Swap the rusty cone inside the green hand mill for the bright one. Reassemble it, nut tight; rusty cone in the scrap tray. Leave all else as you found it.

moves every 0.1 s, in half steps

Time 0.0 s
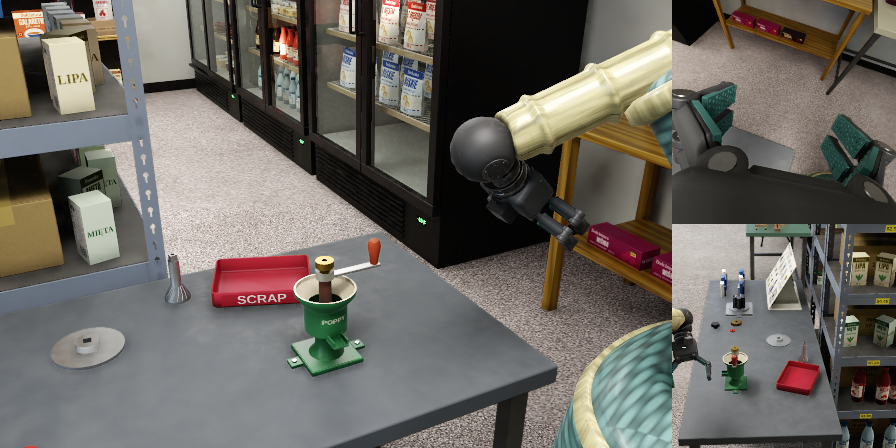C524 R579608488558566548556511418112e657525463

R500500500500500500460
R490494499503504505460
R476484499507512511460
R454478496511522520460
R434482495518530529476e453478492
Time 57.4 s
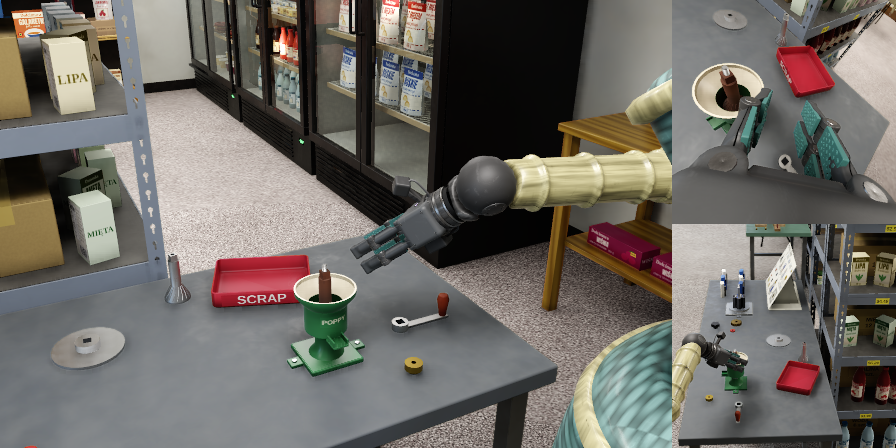C524 R511623497432562538548500588041e669599502

R425432456503514505500e396448526
R424446453502512502500e390448521
R424470453502508502500e395456516
R433496459502506502500e407476514
R459526474
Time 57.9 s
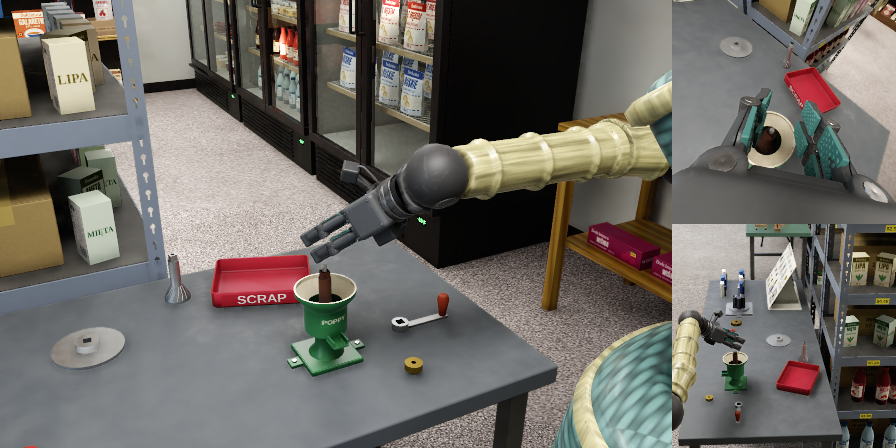C524 R492615485434561544555499583041e641587507

R483548492
R498554498
R500554498500500500500e497530508
R500548498e497530508
R500538500
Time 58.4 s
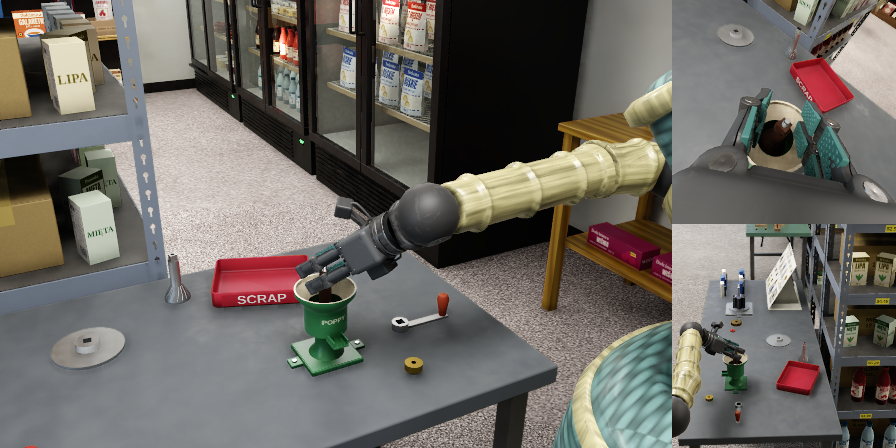C524 R491628485434561545556499583041e638593509

R500518500
R500504500
hold
R500500500
R500500500500500500460
hold
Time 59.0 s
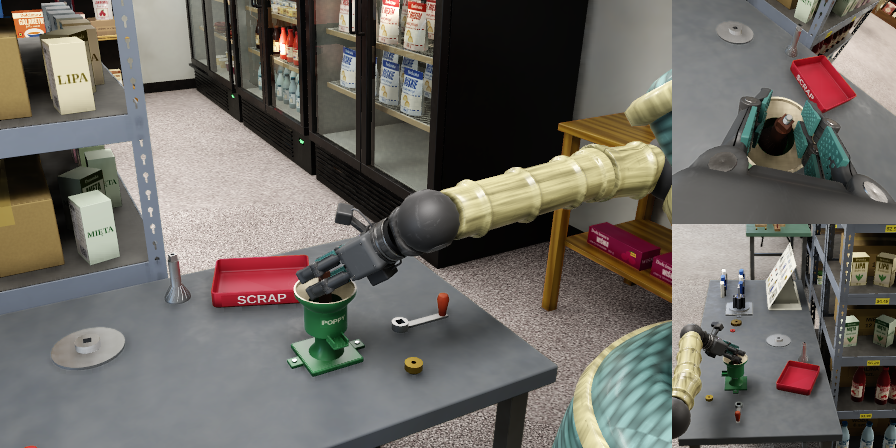C524 R491630485434560545556499583040e638594510

hold
hold
hold
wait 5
R500496498
R500488498
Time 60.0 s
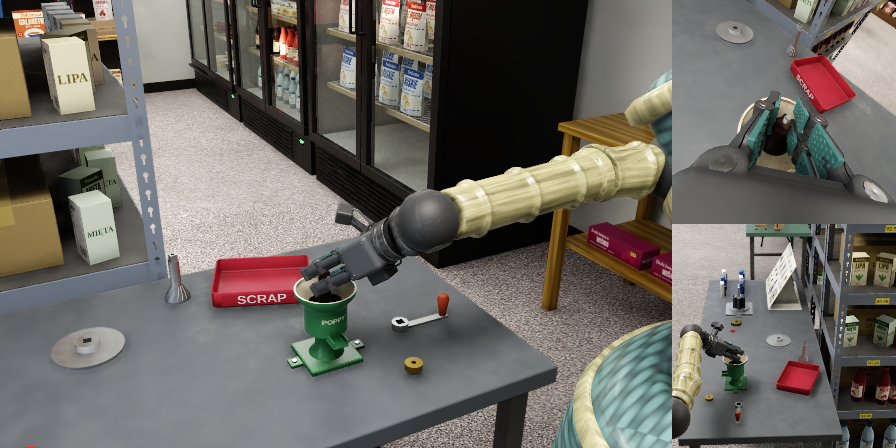C524 R491630485434561545556499583020e638594510

R500474498
R500456498e499480494
R500440498e501478494
R500432498
R500428498
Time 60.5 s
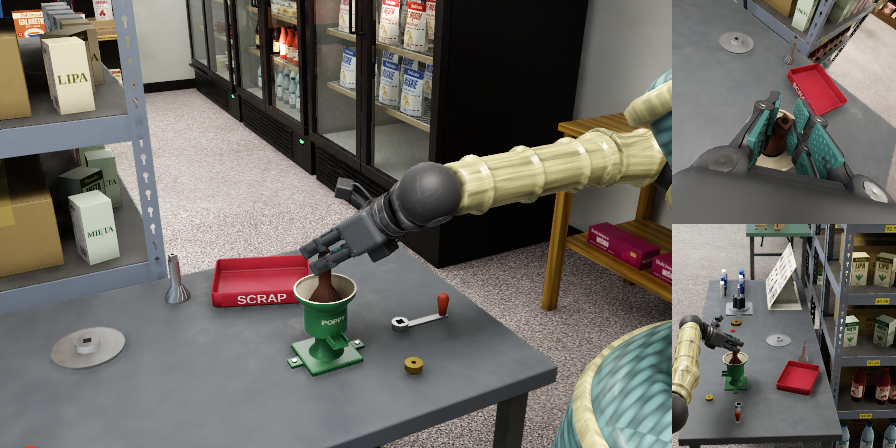C524 R491618485434561544556500583020e638588508

R500428498e501466490
R498428500e499470492
R495432507e497472492
R489444519e495480493
R477476547502502500500e490500501
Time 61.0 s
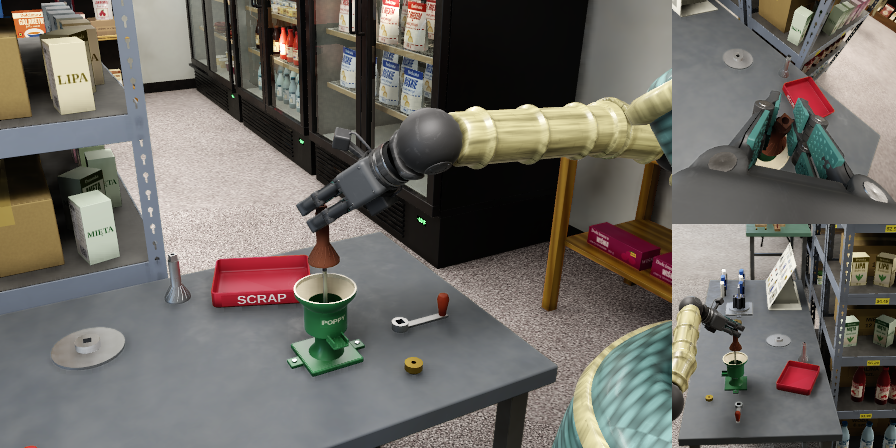C524 R490601487434561544556499583020e638581506

R466512574502504502500e485516506
R460536585500506502500e483524510
R463546582500506500500e478530511
R463552580502508500500e474532513
R463556578500508500500e472528510
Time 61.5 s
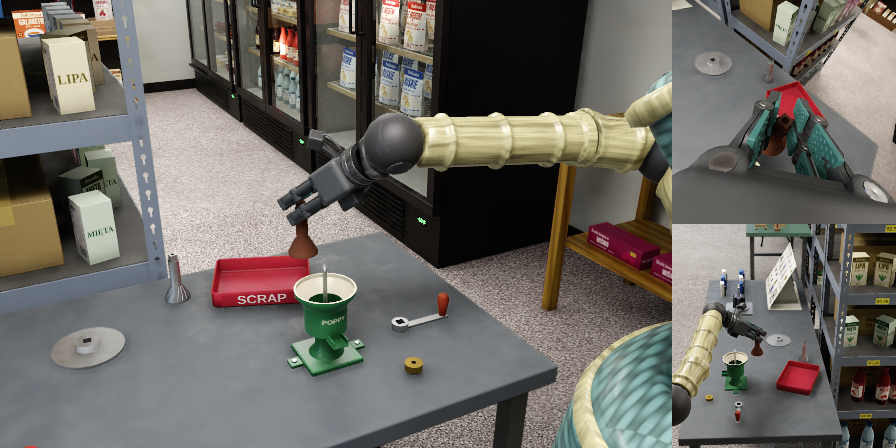C524 R480609508436560548560499580020e633587508

R463558578500508500500e470530510
R465558576500508500500e468532510
R467560576502510500500e468532510
R466562572502508500500e464534509
R467564568500506500500
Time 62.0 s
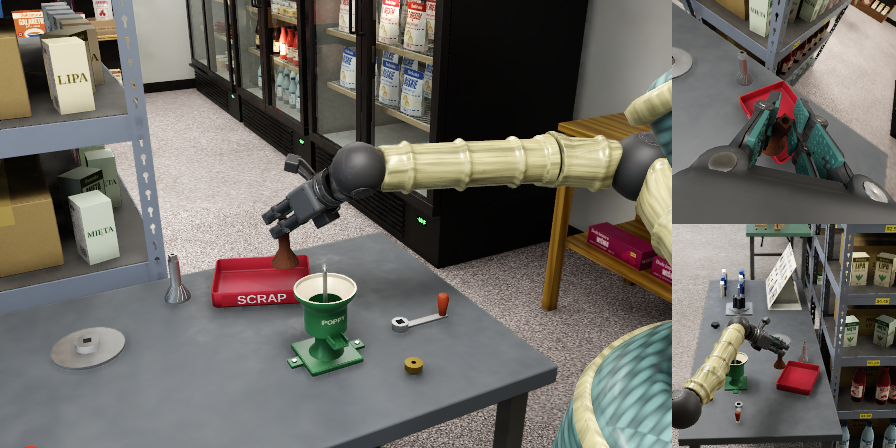C524 R470626529440560553566499575020e624595511

R471564563500504502500
R479558548500504500500e479530505
R486550532e485528504
R492542515e494522503
R497534504e495520503
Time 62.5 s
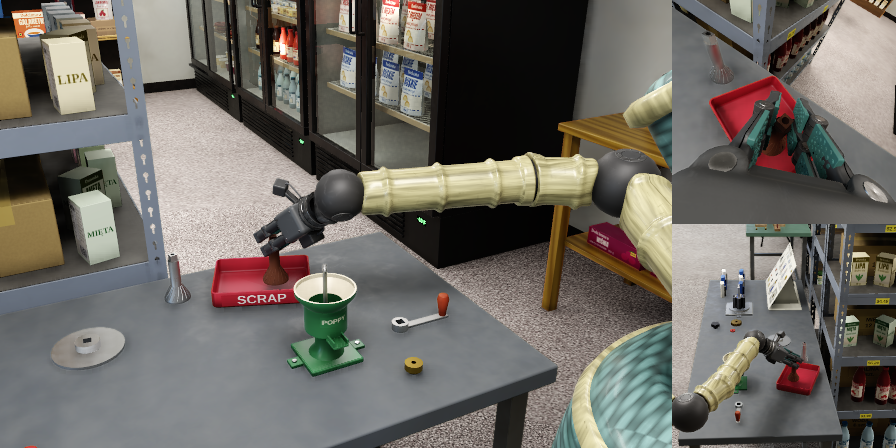C524 R465641541442560554568499574020e619603512

R500518498e500512502
Re500502500
hold
hold
hold
R500498498
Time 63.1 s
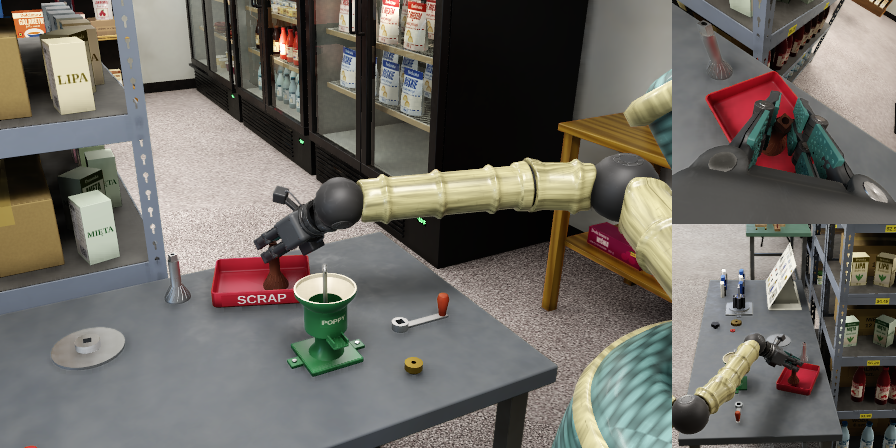C524 R465643541442561554568499574020e618604513

R500500498
R500504498
R500506498
R500506498
R500506498
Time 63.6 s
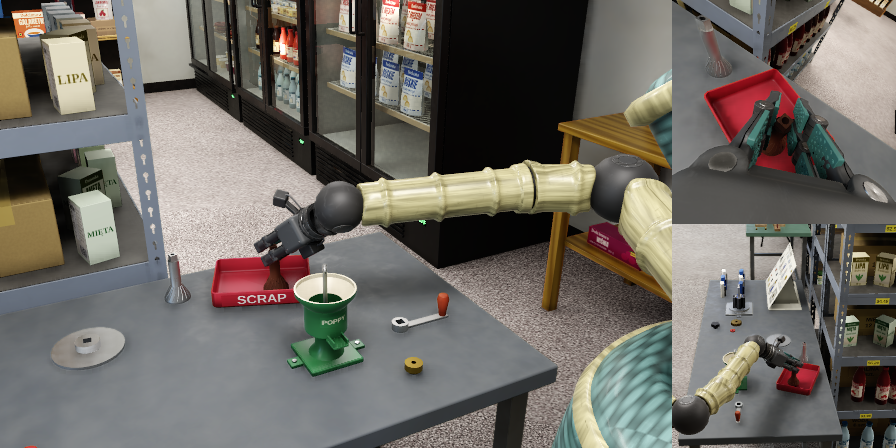C524 R465645541442560554568499574020e618605513

R500506498
R500496498
hold
hold
hold
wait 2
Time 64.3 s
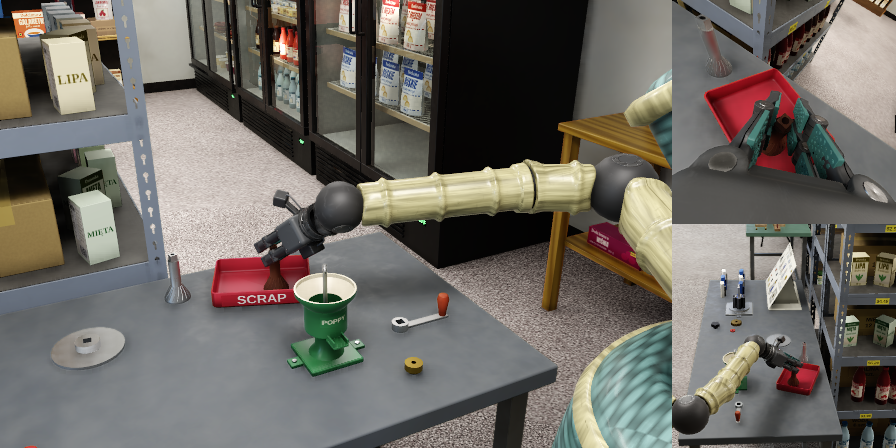C524 R465645541442561554568499574020e618604513

R500498498500500500519
hold
hold
hold
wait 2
R500496500
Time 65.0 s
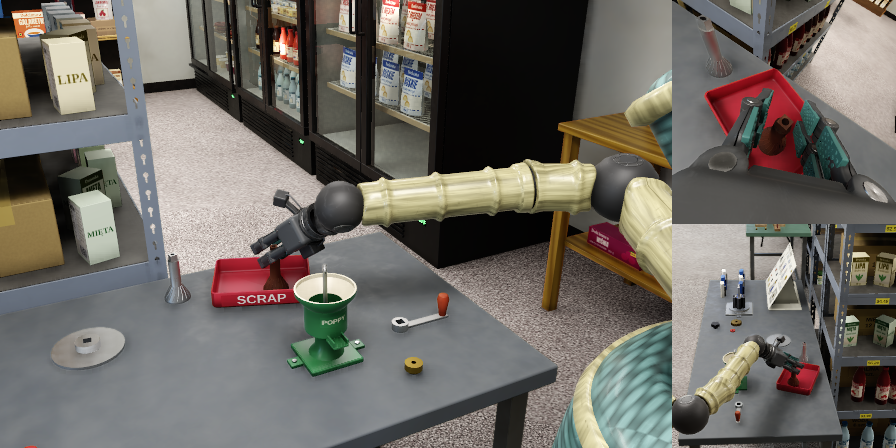C524 R465645541442561554568499574039e618604513

R500486500
R498472500
R496454497e498484498
R484444496500498500500
R457448490500496502500
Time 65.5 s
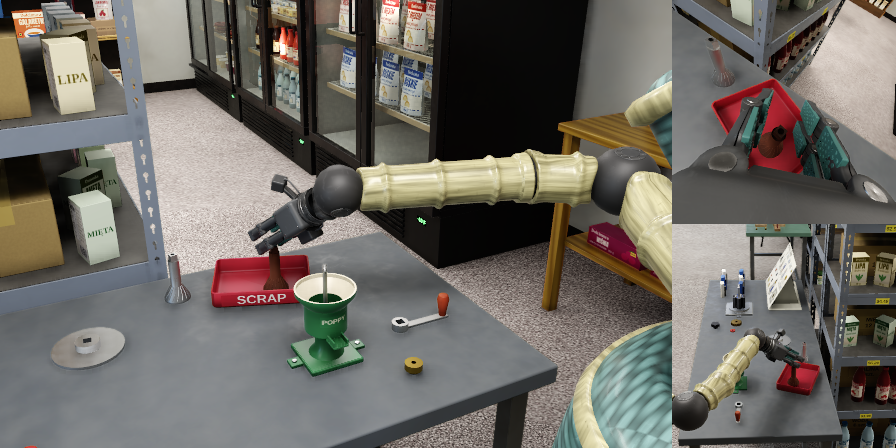C524 R464636541441561554567499574039e617600512

R427458484502492502500e438480494
R406474481502488500500e420492493
R396488480502486502500e415498490
R392498479501486504500e413504488
R396504478501486504500e415512486
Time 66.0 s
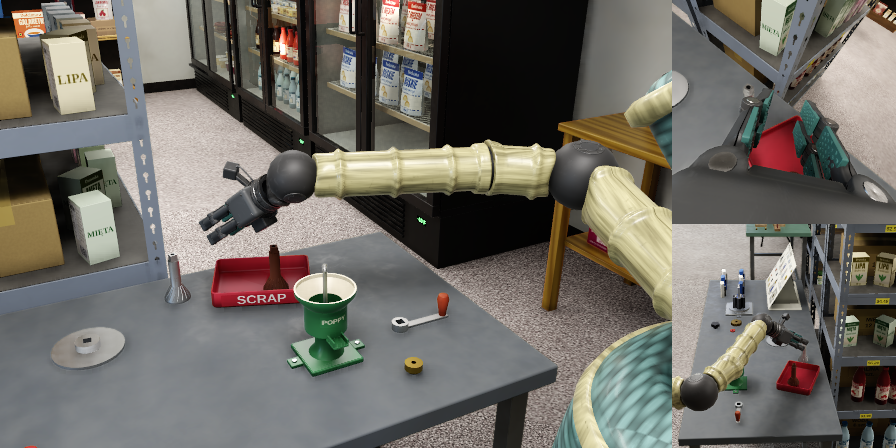C524 R440630537435559548559500581039e597598510

R406508479502488502500e421512485
R422514483502490502500e433512485
R441518486e447516489
R463518491
R484510498
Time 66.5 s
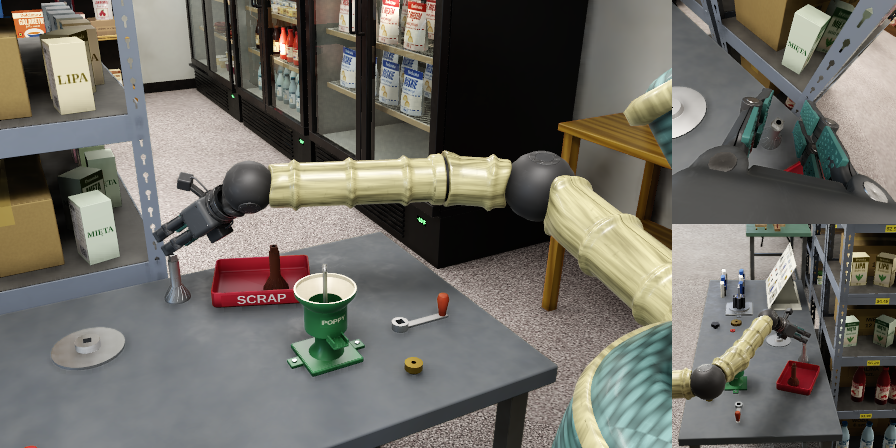C524 R421633533431558544553500585039e580601507

R496504499500498500500
hold
hold
R500520500
R499542504
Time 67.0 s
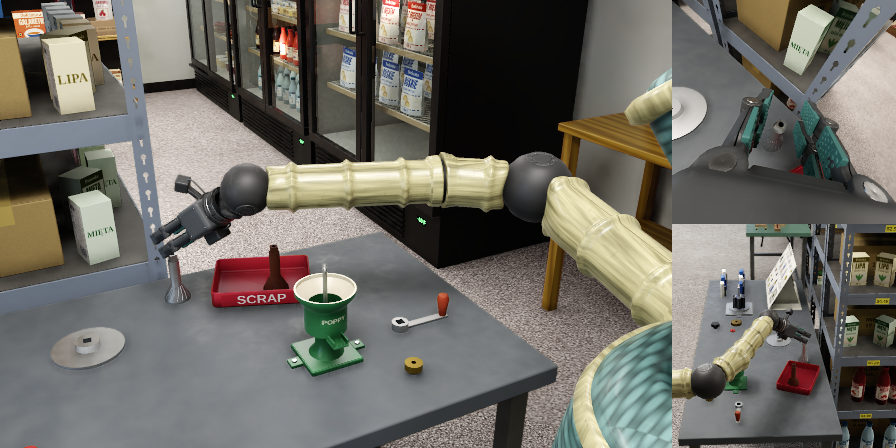C524 R420635533431558543553500585039e580601506

R499556506e499532504
R499552504e499532504
R500542500e502522502
R500530498e500516502
R500518498
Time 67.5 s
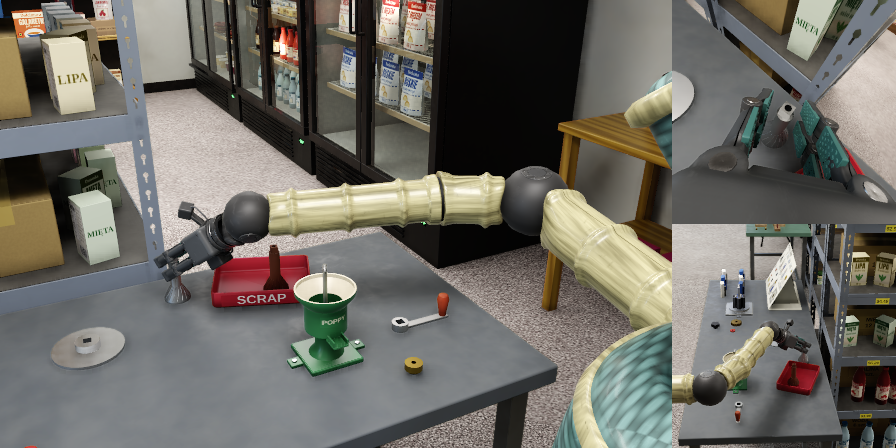C524 R420648533431558543553500585039e579608507

hold
hold
hold
R500500500500500500461
hold
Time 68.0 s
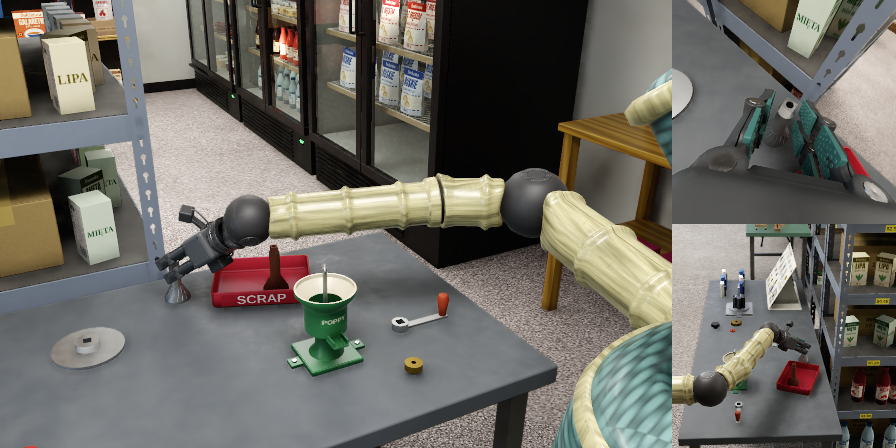C524 R420649534431558543553500585025e579608507

hold
hold
hold
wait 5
R500492498
R500480498
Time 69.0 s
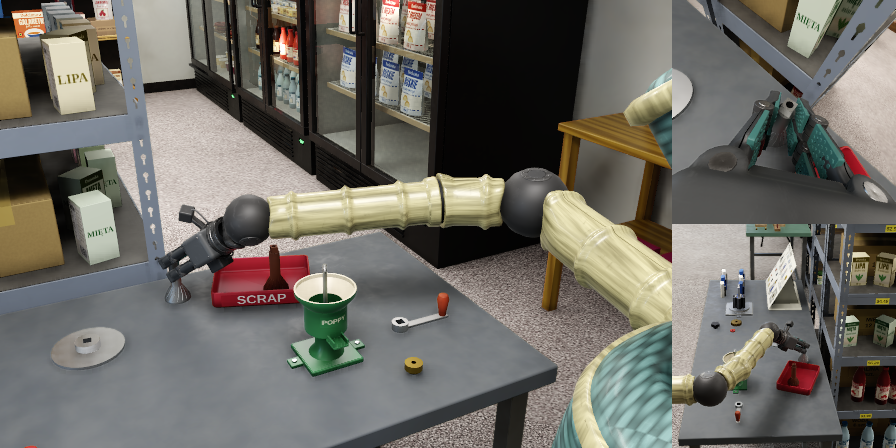C524 R420649534431558543553500585020e580608507

R509464493500502500500
R522446485e524474503
R540436471502502500500e539472507
R558434461502502500500e555466510
R569434453500504502500e561464510
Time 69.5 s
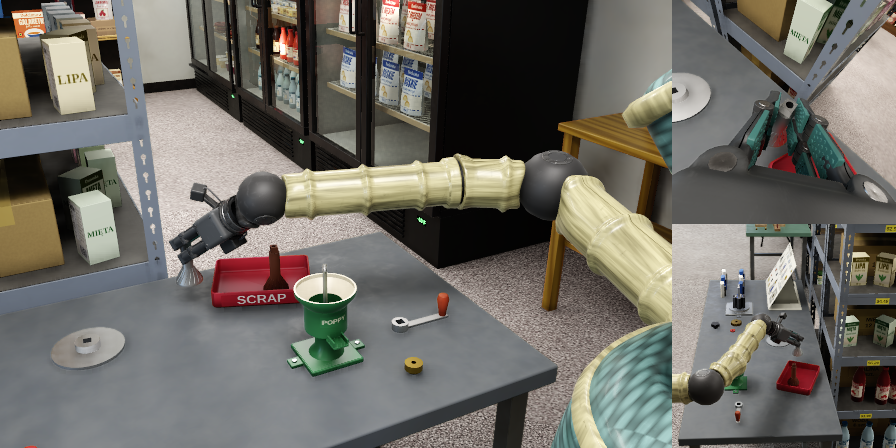C524 R430635527432558545555499584020e587601508

R576436446500506502500e563466509
R578440446500506500500e564466507
R578444444500506500500e562468504
R580444444500508500500e559462500
R580448442500508500500e559464498
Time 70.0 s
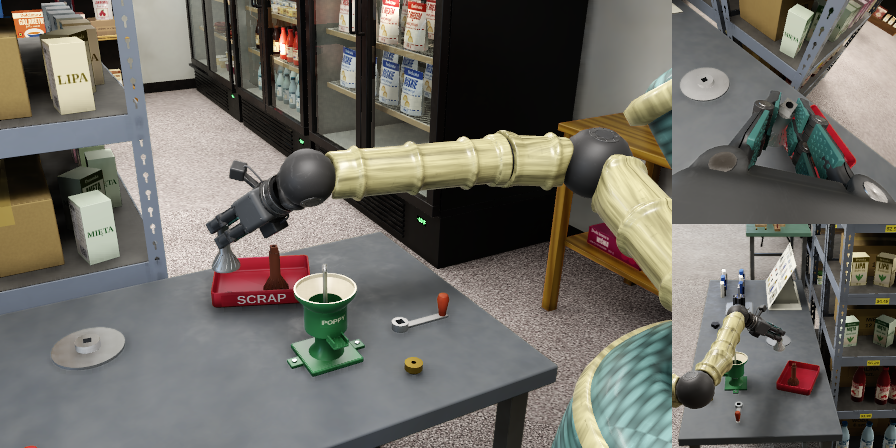C524 R451621512435558549560500580020e604592510

R580450442500508502500e557470498
R582450445500510502500e555468495
R584452443500508500500e555468493
R585454441500508500500e555472493
R585456441e556472491
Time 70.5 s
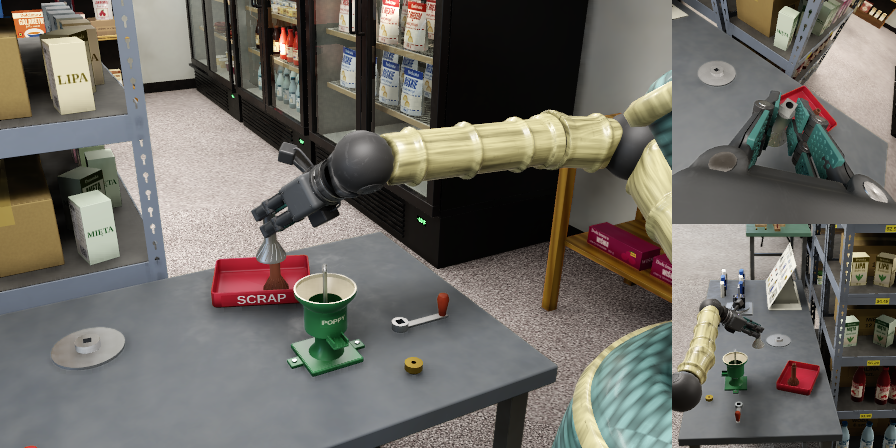C524 R473609497439558553566500575020e619584508

R582458443500506500500e556474491
R578462446e552476489
R571472449500504500500e548480490
R558482459e537488493
R540494471
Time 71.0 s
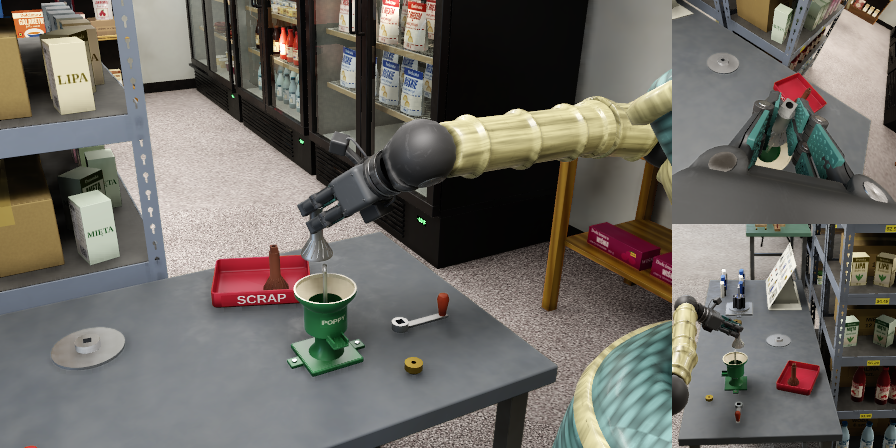C524 R492602484440559555568500573020e632579506

R523502483
hold
R503498496
hold
R500496498502502502500
hold
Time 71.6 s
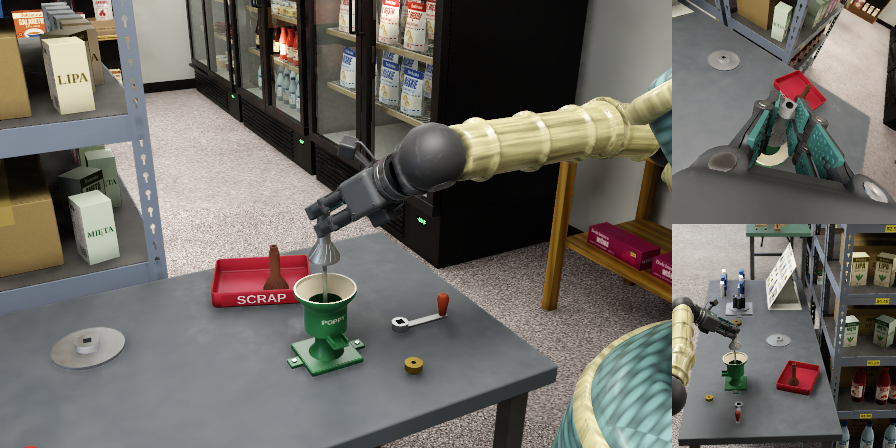C524 R494603483441558556568500573020e634578506

hold
R498496500497500495500
R495498503493500493500
R493498505493502491500
R493498505493502491500
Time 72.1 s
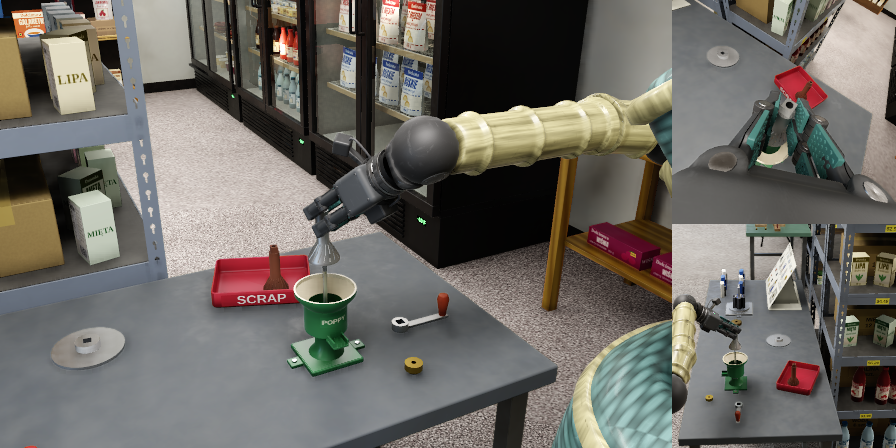C524 R493603484444563554569500572020e632577505

R494496503493502491500
R496498501493502493500
R496502501
R498506502e492508501
R500506500500500500500
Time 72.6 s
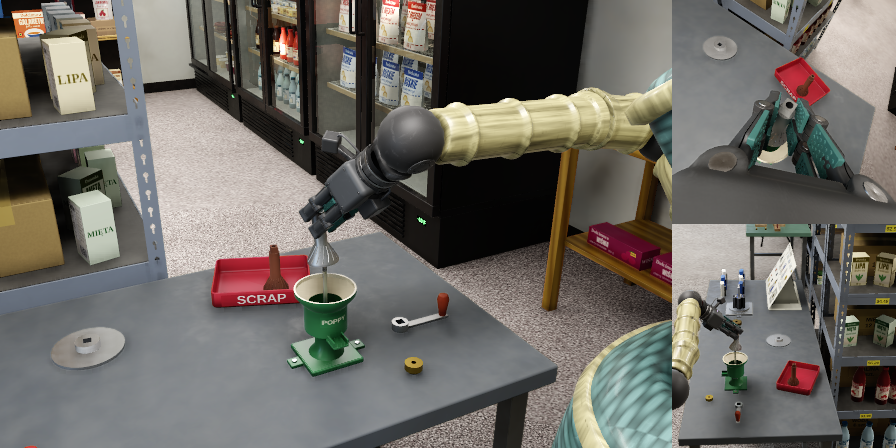C524 R491604485448568551570500571020e630576505

R500506498
R503502496
hold
R505496495
R505498495
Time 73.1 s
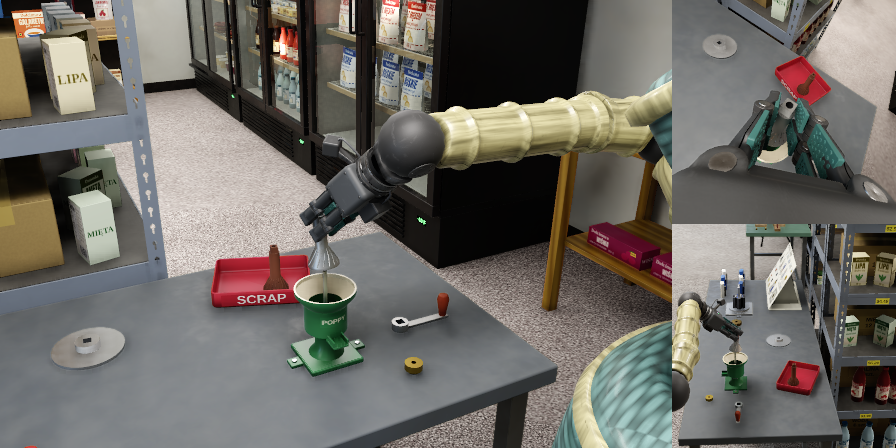C524 R492606485448569551570500572020e630577506

R507498493505500505500
R507498491511500510500
R509498491513500512500
R509498491511500512500
R505500495507500509500e506512503
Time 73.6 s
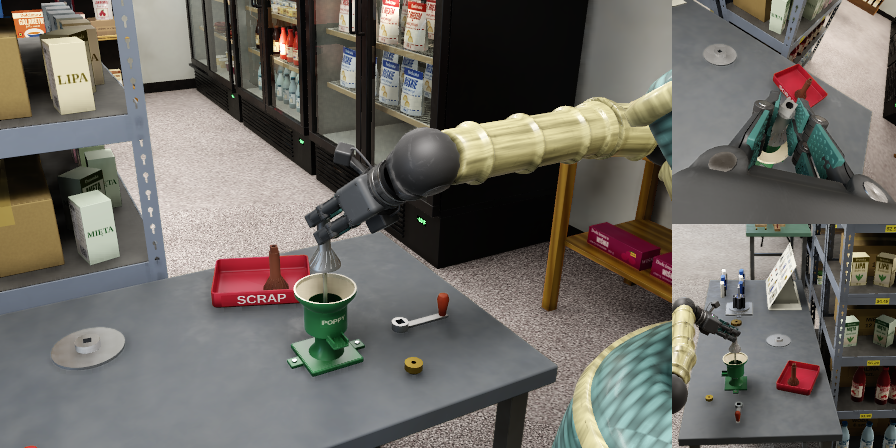C524 R494606483443560556570500571020e633578506

R500500498
R498500500
hold
hold
R500508500
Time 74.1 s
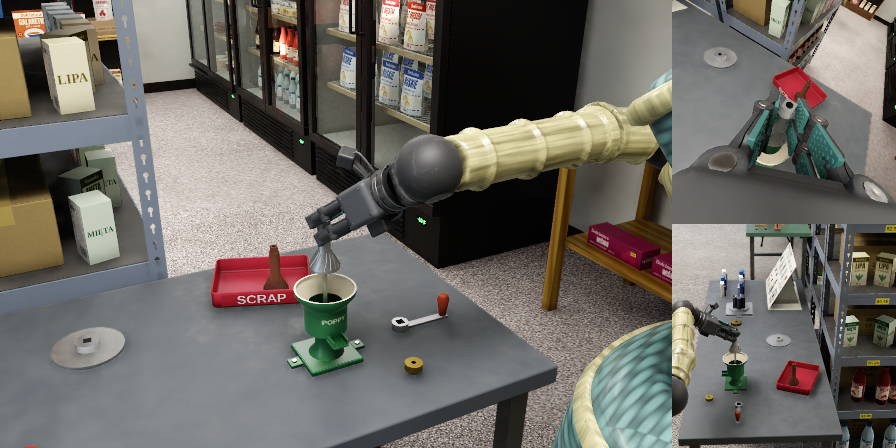C524 R494607483442559556570500572020e633579506

R500522500
R500538498
R500552498e495528509
R498574500e488536511
R495574505e491534509
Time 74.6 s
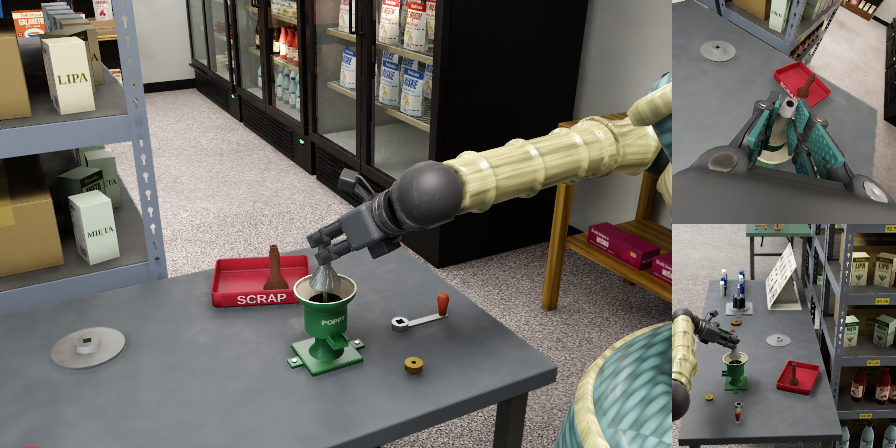C524 R493618483442559557570500571020e632584508

R500550498e495524507
R498548498e493526507
R500540500
R500530500
R500512498
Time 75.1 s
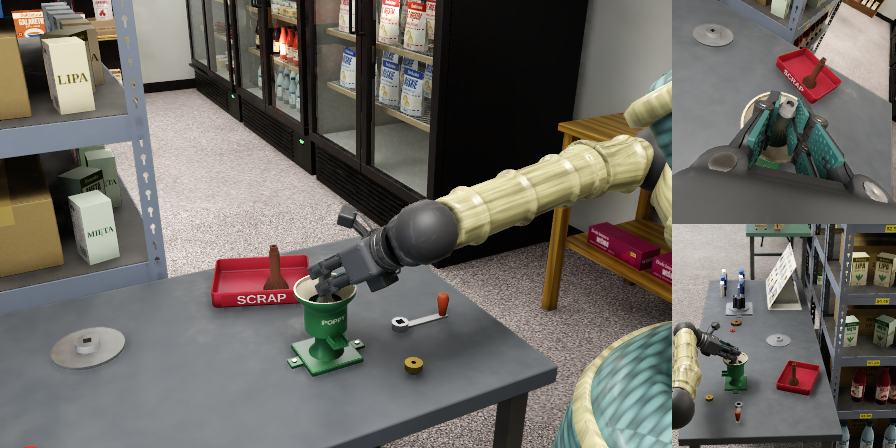C524 R493630483442559556570500572020e631590509

hold
hold
hold
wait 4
R500498498
R500502498
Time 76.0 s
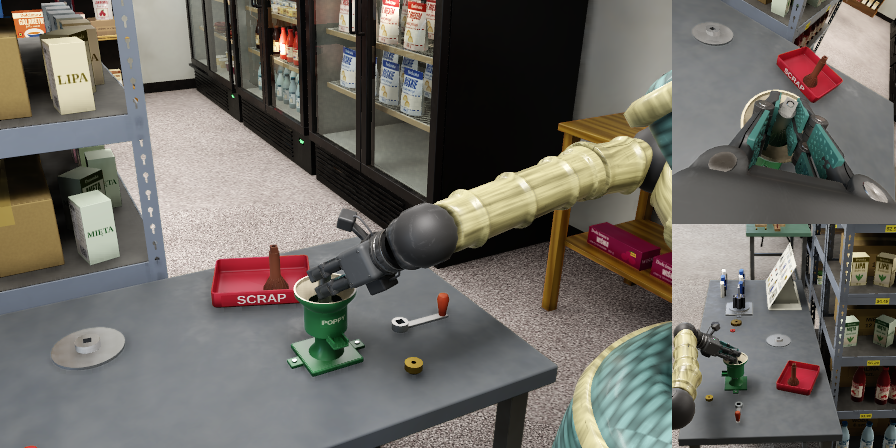C524 R493631483442559557570500571019e631590509

R500506498
R500506498
R500506498
R500506498
R500506498
